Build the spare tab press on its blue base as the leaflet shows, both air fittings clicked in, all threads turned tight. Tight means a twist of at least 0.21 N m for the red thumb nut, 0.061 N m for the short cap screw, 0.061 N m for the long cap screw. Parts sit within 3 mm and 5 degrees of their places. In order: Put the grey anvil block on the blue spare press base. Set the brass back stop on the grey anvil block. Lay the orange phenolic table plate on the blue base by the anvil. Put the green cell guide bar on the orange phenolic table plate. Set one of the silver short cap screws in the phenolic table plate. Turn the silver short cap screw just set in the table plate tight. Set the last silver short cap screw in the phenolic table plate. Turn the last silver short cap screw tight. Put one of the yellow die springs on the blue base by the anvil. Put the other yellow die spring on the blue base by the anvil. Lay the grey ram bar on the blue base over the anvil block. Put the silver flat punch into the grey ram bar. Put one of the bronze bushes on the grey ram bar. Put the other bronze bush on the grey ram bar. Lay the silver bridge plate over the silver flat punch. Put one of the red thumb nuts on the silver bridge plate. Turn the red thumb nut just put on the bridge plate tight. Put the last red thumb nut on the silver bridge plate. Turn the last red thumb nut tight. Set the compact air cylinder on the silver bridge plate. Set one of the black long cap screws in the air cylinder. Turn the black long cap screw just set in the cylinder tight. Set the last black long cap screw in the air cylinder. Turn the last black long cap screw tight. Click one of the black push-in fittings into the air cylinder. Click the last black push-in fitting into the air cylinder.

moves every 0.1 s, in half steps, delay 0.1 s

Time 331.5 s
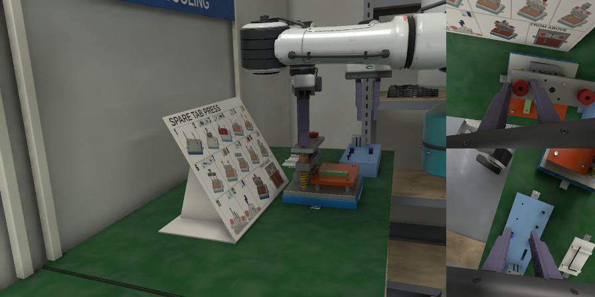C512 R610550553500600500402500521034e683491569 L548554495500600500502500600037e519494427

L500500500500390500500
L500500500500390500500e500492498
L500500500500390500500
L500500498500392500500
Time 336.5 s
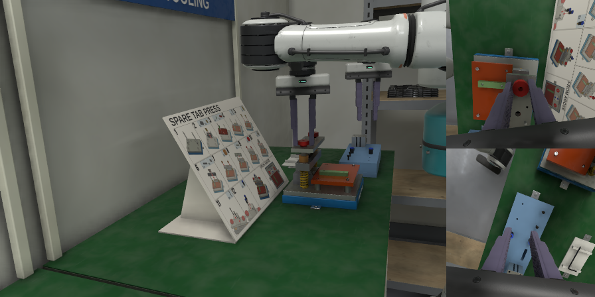C512 R610550553500600500402500521034e683491569 L548554495500600499404500529028e519492427

L500500500500610500500
L500500500500610500500e500502500
L500500500500608500500
L500500500500608500500
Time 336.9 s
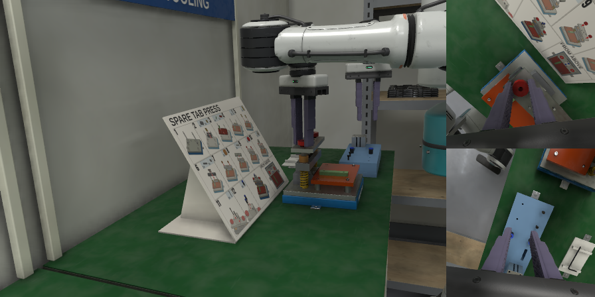C512 R610550553500600500402500521034e683491569 L548554495500600500456500590028e519493427

L500500500500610500500
L500500500500610500500e500496498
L500500500500610500500
L500500500500608500500
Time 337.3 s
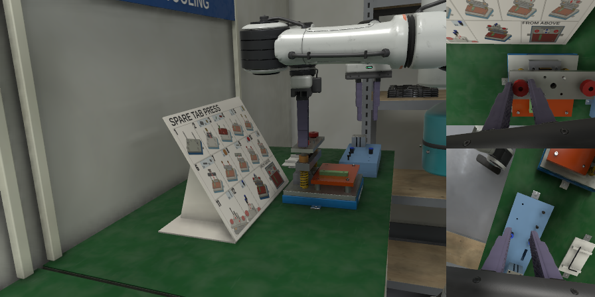C512 R610550553500600500402500521034e683491569 L548554495500600500537500593028e519493427

L500500500500608500500
L500500500500610500500
L500500500500610500500e500496500
L500500500500610500500
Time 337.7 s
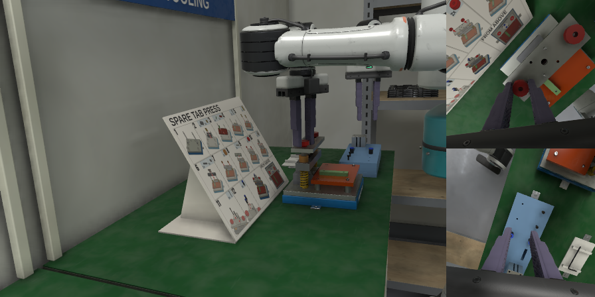C512 R610550553500600500402500521034e683491569 L549554495500600500593500536028e519495427

L500500500500584500500
L500500500500540500500
hold
hold
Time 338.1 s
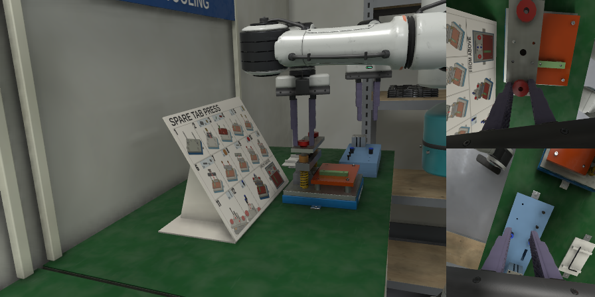C512 R610550553500600500402500521034e683491569 L549554495500600500598500478028e519495427

L500500500500500500510
L500500500500500500509
hold
hold
L500500500500492500500
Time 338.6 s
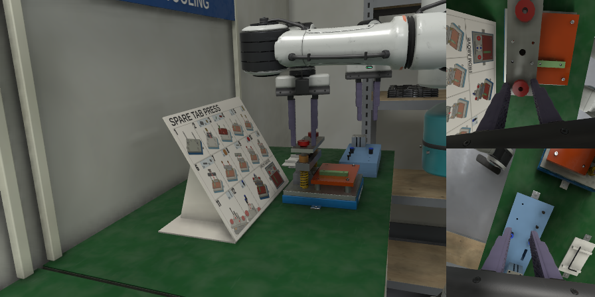C512 R610550553500600500402500521034e683491569 L549554495500600500597500478038e519495427

L500500500500454500500
L500500500500414500500
L500500500500394500500e500496500
L500500500500392500500
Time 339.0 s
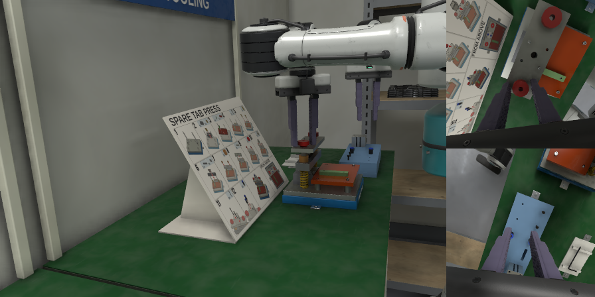C512 R610550553500600500402500521034e683491569 L549554495500600500598500521037e519495427

L500500500500392500500
L500500500500390500500e500492498
L500500500500390500500
L500500500500392500500
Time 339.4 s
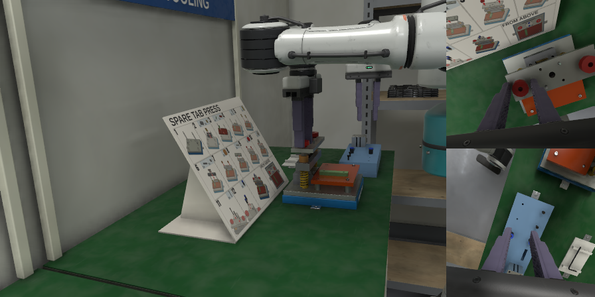C512 R610550553500600500402500521034e683491569 L549554495500600500550500586037e519494427

L500500500500392500500
L500500498500390500500
L500500500500390500500e500494500
L498500500500392500500
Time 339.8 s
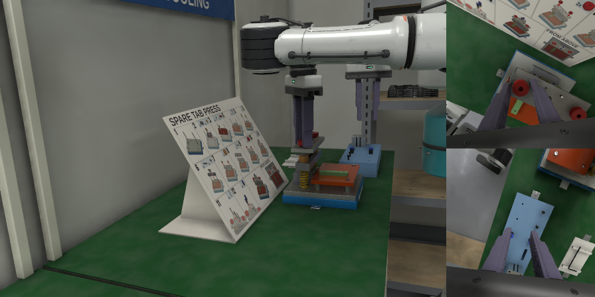C512 R610550553500600500402500521034e683491569 L549554495500600500470500596037e519494426

L500500500500392500500
L500500500500390498500e500492498
L500500500500390498500
L500500500500392500500
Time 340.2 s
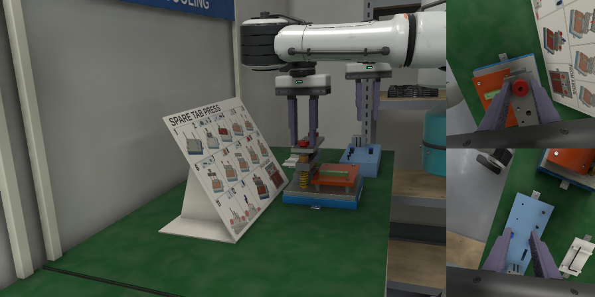C512 R610550553500600500402500521034e683491569 L548554495500600500410500543037e519492426

L500500500500392500500
L500500500500392500500
L500500500500390498500e500494498
L500500500500390498500
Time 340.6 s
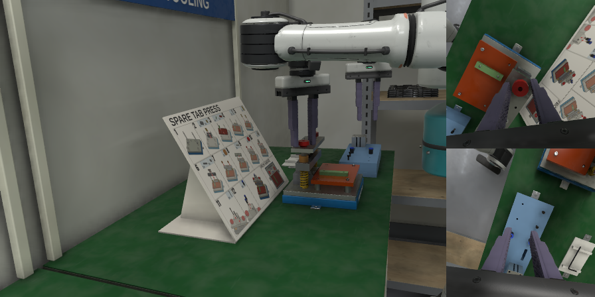C512 R610550553500600500402500521034e683491569 L548554495500600500407500463037e519492426

L500498500500392500500
L500500500500392500500e500492498
L500500500500390500500
L500500500500390498500
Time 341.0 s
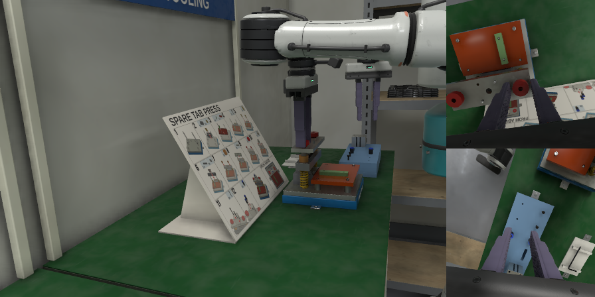C512 R610550553500600500402500521034e683491569 L548554495500600500464500407037e519490426

L500500500500392498500
L500500500500392500500e500488496
L500500500500390500500
L500500500500398500500
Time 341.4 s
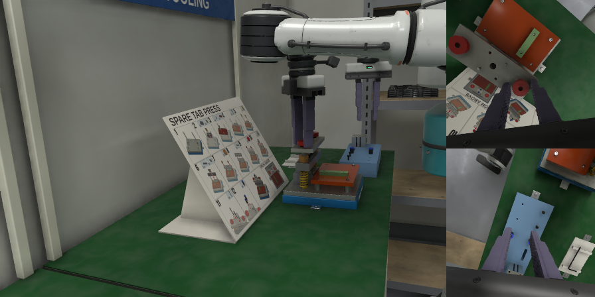C512 R610550553500600500402500521034e683491569 L548554495500600500545500410037e519489426

L500500500500438500500
L500500500500478500500
hold
hold
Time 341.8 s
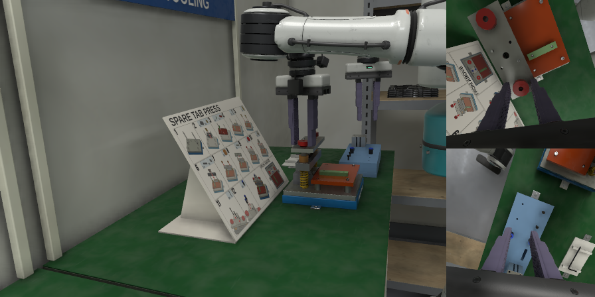C512 R610550553500600500402500521034e683491569 L548554495500600500575500434037e519488426

L500500500500502500463
hold
hold
hold
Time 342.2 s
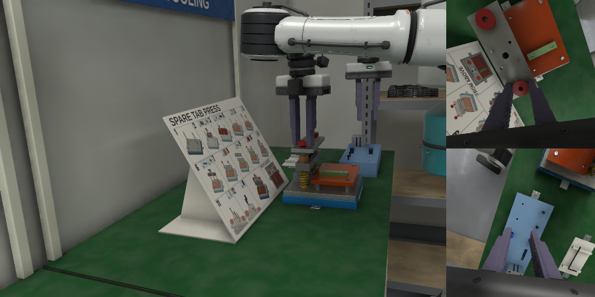C512 R610550553500600500402500521034e683491569 L548554495500600500575500434027e519488426

L500500500500506500500
L500500500500546500500
L500500500500588500500
L500500500500606500500e500502500
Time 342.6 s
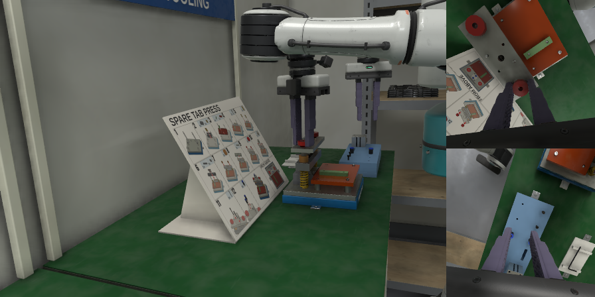C512 R610550553500600500402500521034e683491569 L548554495500600500557500418027e519489426

L500500500500608500500
L500500500500608500500
L500500500500610500500
L500500500500610500500e500504502
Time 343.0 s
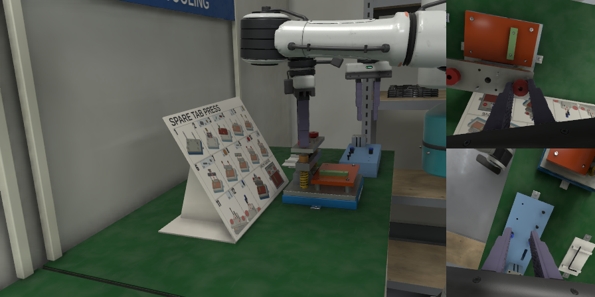C512 R610550553500600500402500521034e683491569 L548554495500600500479500402027e519490426

L500500500500608500500
L500500500500608500500
L500500500500610500500e500502500
L500500500500610500500
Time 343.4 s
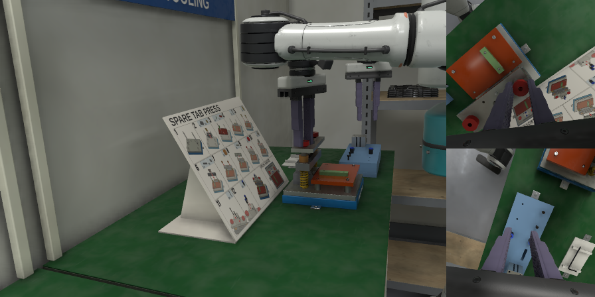C512 R610550553500600500402500521034e683491569 L548554495500600500414500449027e519492426

L500500500500610500500
L500500500500610500500
L500500500500610500500e500500500
L500500500500608500500
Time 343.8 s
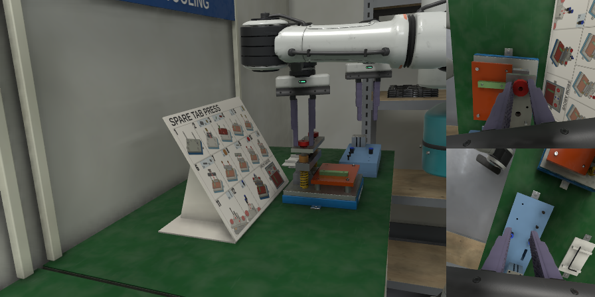C512 R610550553500600500402500521034e683491569 L549554495500600500404500530027e519493427

L500500500500608500500
L500500500500610500500
L498500500500610500500e500500500
L498500500500610500500
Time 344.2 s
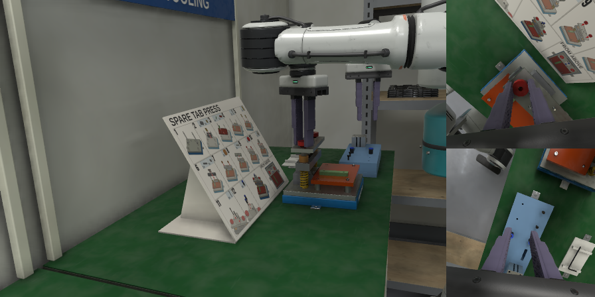C512 R610550553500600500402500521034e683491569 L549554495500600500457500590027e519494427

L498500500500608500500
L498500500500608500500
L498500500500610500500e500500500
L498500500500610500500
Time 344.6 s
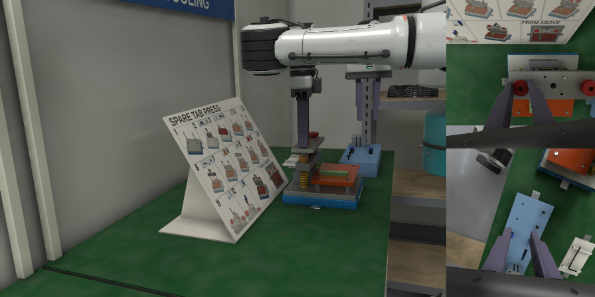C512 R610550553500600500402500521034e683491569 L549555495500600500537500593027e519494427

L498500500500608500500
L498500500500608500500e500502500
L500500500500610500500
L500500500500610500500
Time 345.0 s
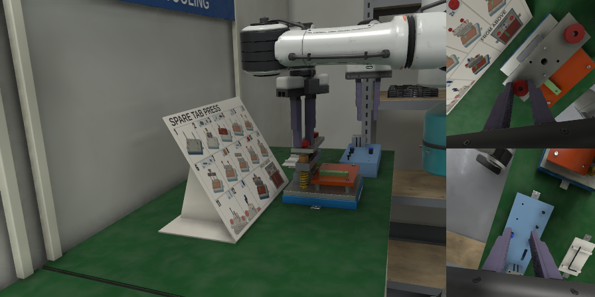C512 R610550553500600500402500521034e683491569 L549555495500600500593500535027e519495427

L500500500500602500500e500500500
L500500500500564500500
hold
hold
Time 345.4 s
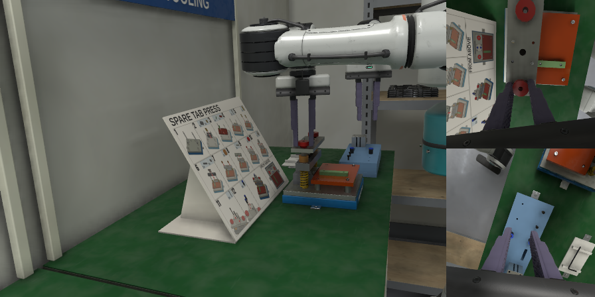C512 R610550553500600500402500521034e683491569 L549555495500600500597500477027e519495427

L500500500500500500500
L500500500500500500510
hold
hold
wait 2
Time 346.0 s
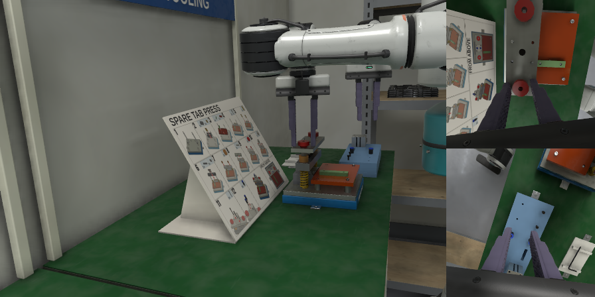C512 R610550553500600500402500521034e683491569 L548555495500600500597500477037e519495427

hold
L500500500500492500500
L500500500500452500500
L500500500500410500500e500494498
L500500500500390500500
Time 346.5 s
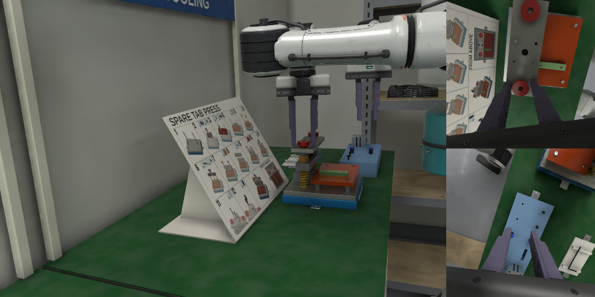C512 R610550553500600500402500521034e683491569 L548555495500600500600500492037e519495427

L500500500500386500500
L500500500502386500500
L500502500502386500500e500496500
L500500500500386500500
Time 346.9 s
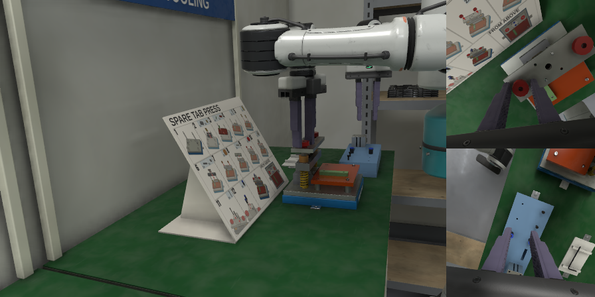C512 R610550553500600500402500521034e683491569 L548555495500600500572500569037e518495426

L500500500500386500500
L500500500500384498500e500498500
L500500500500384498500
L498500500500386500500
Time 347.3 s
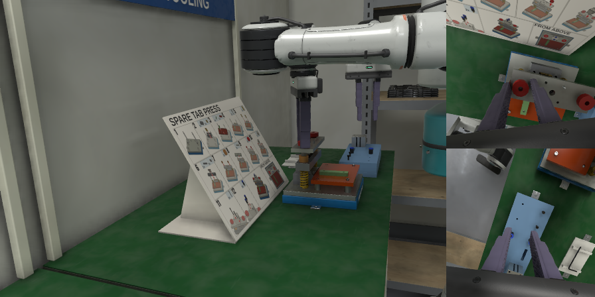C512 R610550553500600500402500521034e683491569 L549555495500600500493500600037e518494426

L500500500500386500500e502492504
L500498500500386500500
L500498500500386500500
L500500500500386498500
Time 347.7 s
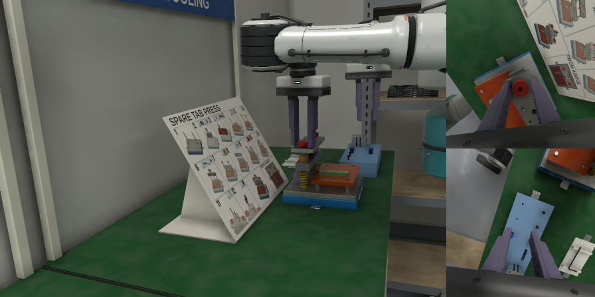C512 R610550553500600500402500521034e683492569 L548555495499600500420499560037e519493426

L500502500500386498500e500494500
L500500500500386500500
L500500500500386500500
L502500500500386498500
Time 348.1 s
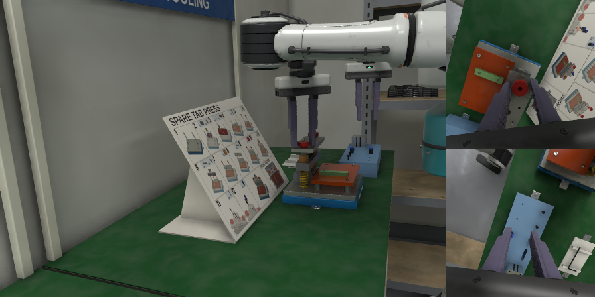C512 R610550553500600500402500521034e683491569 L548555495500600500403500477037e519492426

L500500500500386498500e500492498
L500500500500386500500
L500500500500394500500
L500500500500434500500
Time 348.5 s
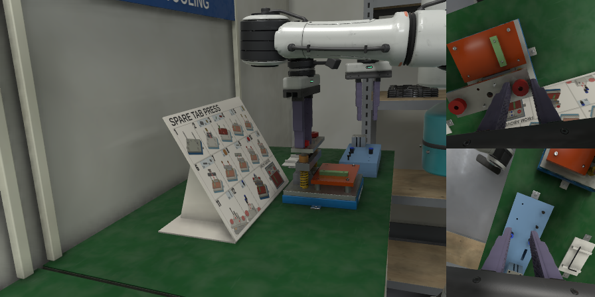C512 R610550553500600500402500521034e683491569 L548555495500600500454500411037e519491426

L500500500500476500500
hold
hold
L500500498500500500463
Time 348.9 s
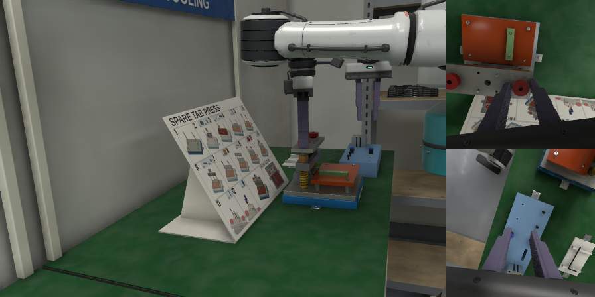C512 R610550553500600500402500521034e683491569 L548555495500600500482500402037e519491426

hold
L500500500
hold
hold
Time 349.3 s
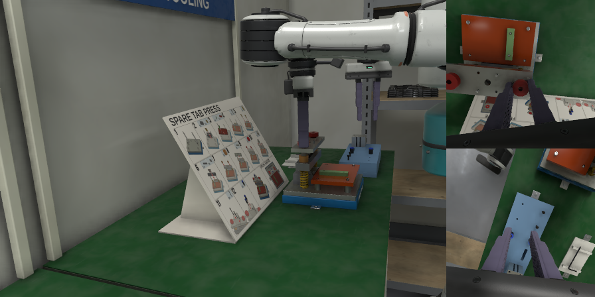C512 R610550553500600500402500521034e683491569 L548555495500600500482500402027e519491426

hold
L500500500500508500500
L500500500500542500500
L500500500500576500500e500502500
L500500500500592500500
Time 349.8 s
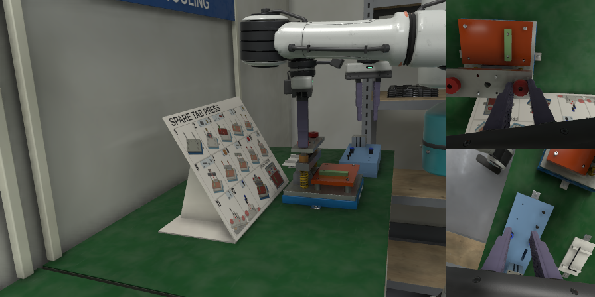C512 R610550553500600500402500521034e683491569 L548555495500600500469500405027e519491426

L500500500500596500500
L500500500500596500500e500502500
L500500500500596500500
L500500500500596500500
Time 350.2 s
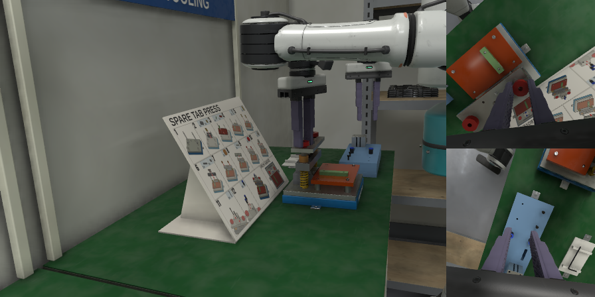C512 R610550553500600500402500521034e683491569 L548555495500600500415500448027e519492426

L500500500500596500500
L500500500500596500500e500500500
L500500500500596500500
L500500500500596500500
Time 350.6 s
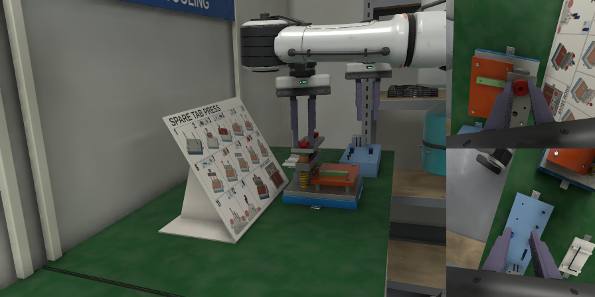C512 R610550553500600500402500521034e683491569 L549555495500600500402500518027e519493426

L500500500500588500500
L500500500500556500500
hold
hold
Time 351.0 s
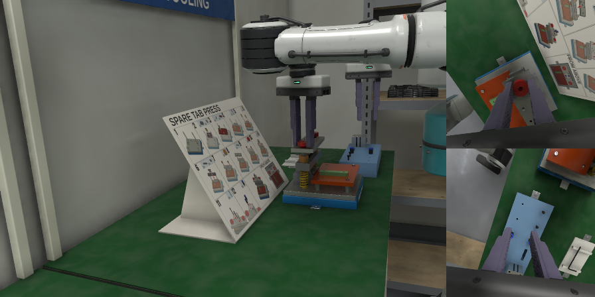C512 R610550553500600500402500521034e683491569 L549555495500600500429500570027e519494427

hold
L500500500500516500500
L498500500500530500500
L498500500500536500500e500492498
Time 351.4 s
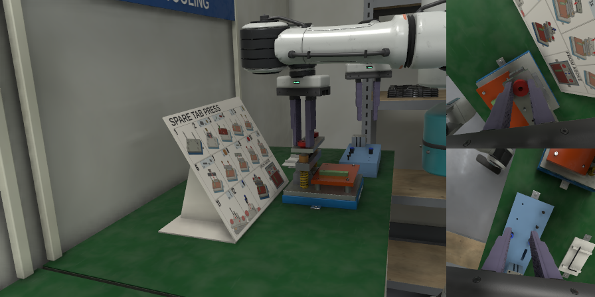C512 R610550553500600500402500521034e683491569 L549555495500600500433500574027e519494427

L498500500500536500500
L500500500500536500500
L500500500500536500500
L500500500500538500500
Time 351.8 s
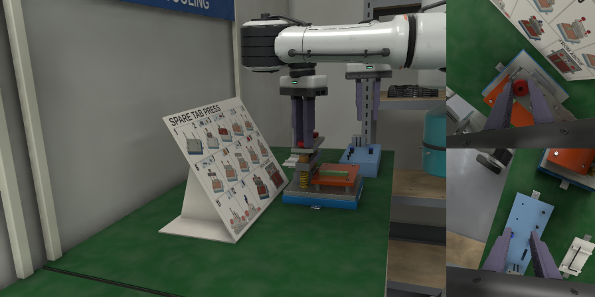C512 R610550553500600500402500521034e683491569 L549555495500600500455500589027e519493427

L498500500500538500500
L500500500502538500500
L500500500502536500500
L500500500500498500500
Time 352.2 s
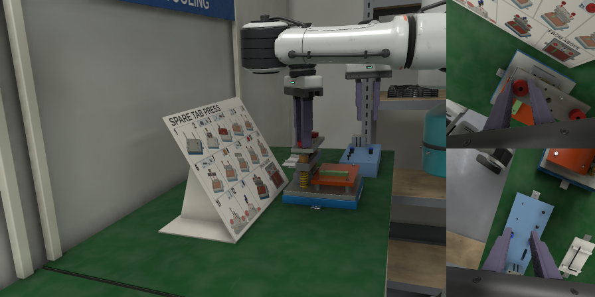C512 R610550553500600500402500521034e683491569 L548555495500600500481500598027e519494426

hold
hold
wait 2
L500500500500496500512
hold
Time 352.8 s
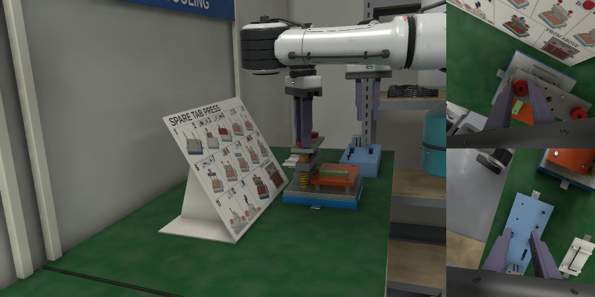C512 R610550553500600500402500521034e683491569 L548555495500600500482500598027e519494426

hold
L500500500500498500500
hold
L500492500
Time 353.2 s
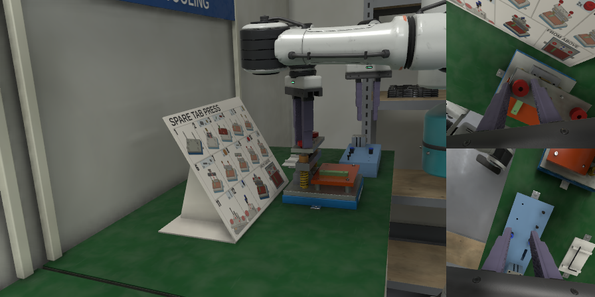C512 R610550553500600500402500521034e683491569 L548555495500600500480500598039e519494426

L500480500
L500472500
L500470500
L500478500
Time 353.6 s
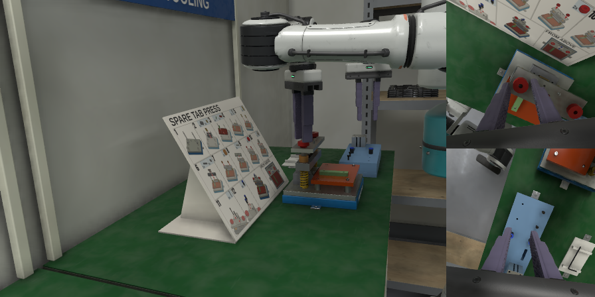C512 R610550553500600500402500521034e683491569 L548550495500600500480500598039e519492427

hold
hold
R501502508500510500528 L495498489
R504506518500520500500 L489494473
